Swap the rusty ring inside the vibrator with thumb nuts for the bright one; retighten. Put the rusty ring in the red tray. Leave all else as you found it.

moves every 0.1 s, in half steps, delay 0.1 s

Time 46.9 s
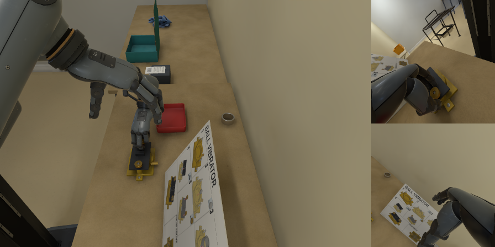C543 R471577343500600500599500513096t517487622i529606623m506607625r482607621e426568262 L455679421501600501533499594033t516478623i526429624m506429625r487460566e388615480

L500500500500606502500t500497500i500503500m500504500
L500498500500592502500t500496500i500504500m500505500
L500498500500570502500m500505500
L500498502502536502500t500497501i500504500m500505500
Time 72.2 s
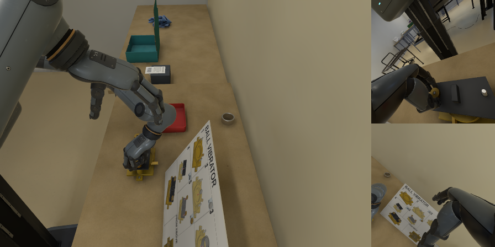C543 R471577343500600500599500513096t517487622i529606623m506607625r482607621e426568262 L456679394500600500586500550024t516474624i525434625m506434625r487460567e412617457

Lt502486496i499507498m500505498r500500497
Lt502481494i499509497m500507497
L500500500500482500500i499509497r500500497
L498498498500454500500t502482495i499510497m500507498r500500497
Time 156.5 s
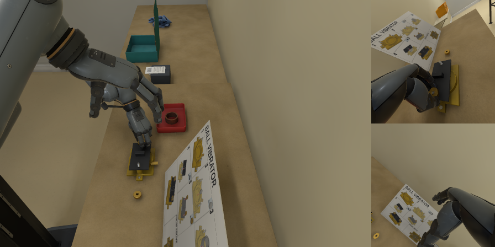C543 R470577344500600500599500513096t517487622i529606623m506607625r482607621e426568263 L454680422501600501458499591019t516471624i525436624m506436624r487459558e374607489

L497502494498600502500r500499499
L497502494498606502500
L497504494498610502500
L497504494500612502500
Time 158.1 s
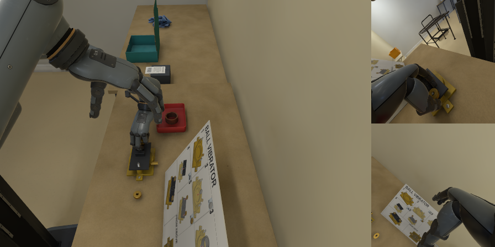C543 R470577344500600500599500513096t517487622i529606623m506607625r482607621e426568263 L454680421499600501499499600032t517479623i526429624m506431624r487459561e381609486

L500500498500402500500t500499500e428504518
L500500498500404500500m500499500e424536502
L500498500500406498500m500501500
L500498500500402498500r500500501
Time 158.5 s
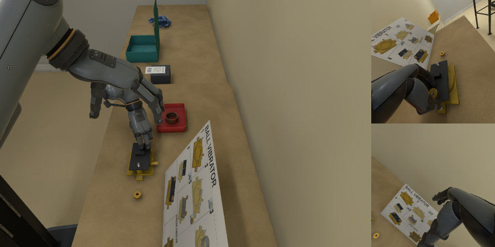C543 R471577344500600501599500513096t517487622i529606623m506607625r482607621e426568263 L454680421498600501433498574033t517478624i526429624m506427624r487460566e366614487

L502498502500396498500
L504496502502390498500
L502496504502388498500m500501500
L500498504502398498500t500496500i500504500m500505500
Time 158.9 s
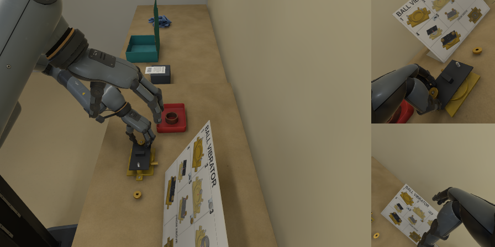C543 R470577344500600500599500513096t517487622i529606623m506607625r482607621e426568263 L454680420499600499400499507033t517478623i526429624m506428624r487460567e356635473

L500500502502412500500
L500500502502442500500t500496500m500505500
L500498502502476500500t500496500i500504500m500505500
Lt500496500i500504500
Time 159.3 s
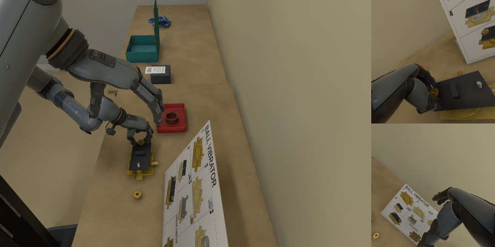C543 R471577343500600500599500513096t517487622i529606623m506607625r482607621e426568263 L454680420500600499410500456025t517474623i525433624m506434624r487460567e358645461

Lt500501500
Lt500495499i500501500m500501499r500500499
L500502500502520500500t500488497i500504499m500504498r500500497
L500502500502552500500t501484495i500505498m500506497
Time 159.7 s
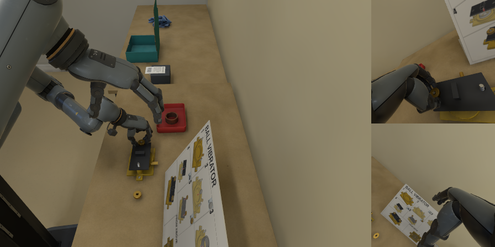C543 R470577343500600500599500513096t517487622i529606623m506607625r482607621e426568263 L454680420500600500408500461021t517473623i525435625m506436624r487460566e358644462

L500500500500580500500t501485496i500506498r500500497
L500500500498600500500t501484496i500507498m500507498r500500497e498414591
L500502498498608500500t501485496r500500497
L498502496498610500500m500507497r500500497
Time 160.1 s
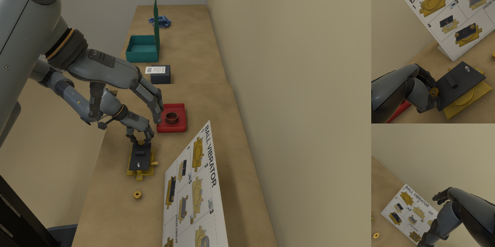C543 R470577344500600500599500513096t517487622i529606623m506607625r482607621e426568263 L454680421499600501402499519019t517471623i525435624m506436624r487460562e358627480

L497504494498602500500r500500497
L498504496498596500500
L498504496498594502500r500499498e568442515
L498504496498592502500
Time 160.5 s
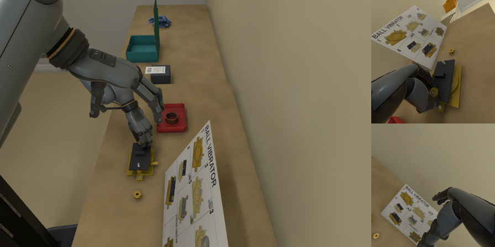C543 R470577344500600500599500513096t517487622i529606623m506607625r482607621e426568263 L454680421500600501442499581019t516472623i525436624m506436623r487460559e372608489

L496504496498596502500
L498504496498604502500t503484495m500506498r500499499
L498504496498608502500
L495504494498610502500
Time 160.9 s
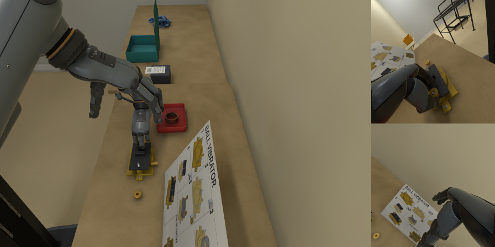C543 R470577344500600500599500513096t517487622i529606623m506607625r482607621e426568263 L454680421501600501513499599019t517472623i525436624m506437623r487459558e388610483

L495504494500608502500r500499499
L495502494500598502500
L496502496502580502500t501486497i500504499m500504499
L496504496502548502500t500495499i500501500m500501500
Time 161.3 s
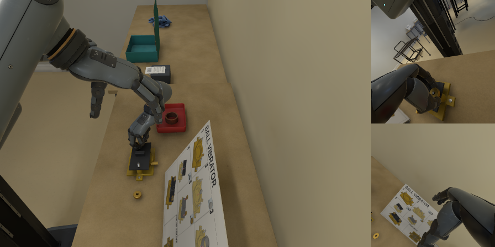C543 R471577344500600500599500513096t517487622i529606623m506607625r482607621e426568263 L454680421500600499577500563019t518473623i525436624m506438623r486458557e402612473

L496504496502514502500t499500500i500499500m500499500r500501501
L496504496502476502500t499501500i500499500m500498500
L498504496500442502500t499501500i500498500m500497500
L498502498500416500500t500501499i500497500m500497500e444498542
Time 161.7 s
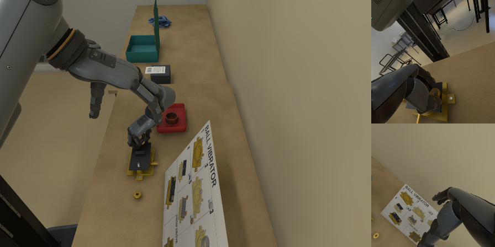C543 R471577343500600501599500513096t517487622i529606623m506607625r482607621e426568263 L454680421500600500572500569025t517476624i525435624m506436623r487458557e400612474

L496502500502398500500t501502499i500496500m500496500
L496500500502390502500
L498500500500390500500
L500500498500394500500t500499500
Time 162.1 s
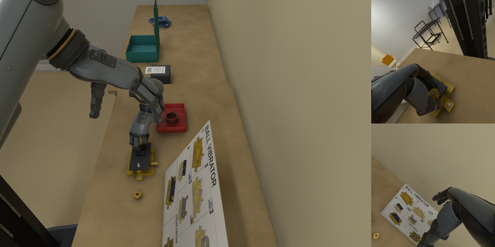C543 R470577344500600500599500513096t517487622i529606623m506607625r482607621e426568263 L454680421499600501512499599029t518478623i525432624m506433623r487458558e383610484

L500500498500398500500
L502500498500402498500i500499500e427512514
L500498500500406498500m500498500r500500502e425542498
L500498500500406498500i500498500
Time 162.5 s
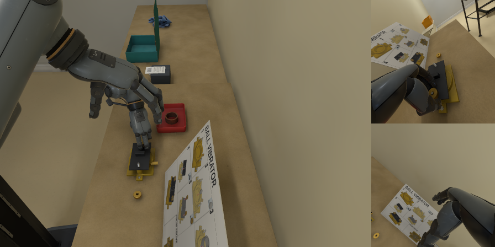C543 R471577343500600501599500513096t517487622i529606623m506607625r482607621e426568263 L454680421499600501441498581029t518477623i526431624m506432623r487458558e368612488

L502498500500398498500r500501503
L504496502500392498500t499501501i500499501m500499501r500501504
L504494504502390498500i500499501m500499501r500501505
L502496502502392498500t499498501i500501501m500501501r500500506
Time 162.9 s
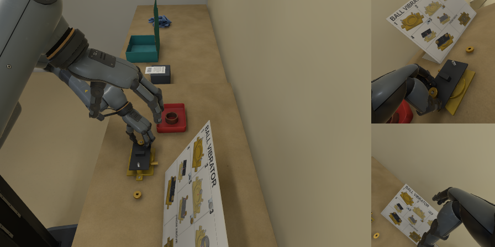C543 R470577344500600500599500513096t517487622i529606623m506607625r482607621e426568263 L454680421498600499400498509032t517478623i526429625m506430624r487460563e357633476

L500498502502402498500t500495500i500505500m500504501r500500504
L500498502502422498500t500494500i499506500
L500498502502456498500t500495500i499506500m500505500
L500498502t500496500i500501500m500504500
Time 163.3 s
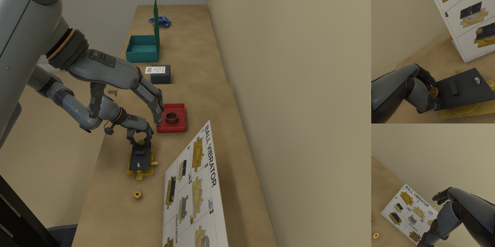C543 R470577343500600500599500513096t517487622i529606623m506607625r482607621e426568263 L454680420499600499410499457024t517474624i525433625m506433625r487460566e358645461

Lt500496499i500503499m500502499
Lt501489497i500506498m500505498r500500498
Lt502485495i499509497m500506497r500500497
Lt501488497i499507498m500505498
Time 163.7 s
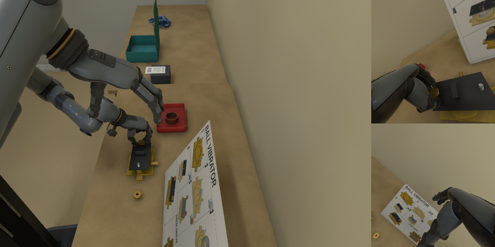C543 R470577344500600500599500513096t517487622i529606623m506607625r482607621e426568263 L454680420500600500411500455021t517472624i525434625m506435624r487460566e358645461

L500498502500516500500t501486496i499508498m500505498r500500497
L500498502500544500500t501485496m500506498r500500497
L500500500500570500500t501482495i499510497m500507497
L500500500500590500500t502480494i499511497m500509497r500500497e495426581
